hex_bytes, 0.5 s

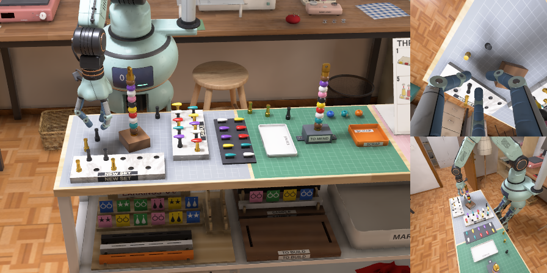R -300 862 1417, 0 100 0, 97 0 24, 32, tips 0 -24 147, 21 12 147, -21 12 146. Base. Camera 965, 1 54 84, 100 -1 0

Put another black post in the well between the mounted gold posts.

AA37C3A077FB807833C57800800800800800800800800800800800800
